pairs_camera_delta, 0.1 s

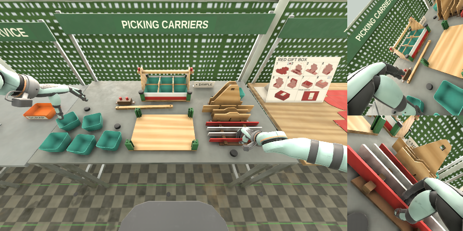R 340 124 618, 0 61 80, 0 -80 61, 15, tips 13 26 104, 18 53 106, 3 53 105. L -360 -29 431, 0 67 75, -34 70 -63, 81, tips 13 10 103, 18 -89 104, 3 -90 105. Base. Head 0 42. Camera 577, 0 -66 -75

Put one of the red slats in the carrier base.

R: position x=+0 y=+0 z=+0 grip=-8 thumb thumb_x=+0 thumb_y=+4 thumb_z=+0 index index_x=+0 index_y=-6 index_z=+0 middle middle_x=+0 middle_y=-5 middle_z=+0 | L: position x=+0 y=+0 z=+0 | base forward=+0 left=+0 turn_left=+0.0
